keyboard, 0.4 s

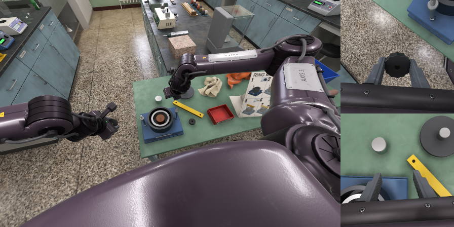R 10 520 436, -16 89 43, 94 0 35, 57. L -269 479 231, -7 88 47, 68 39 -62, 42. Base. Head -20 59. Camera 698, 0 86 51, 100 0 0

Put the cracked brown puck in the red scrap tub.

R> a49 r7 s83 q6 L> x9
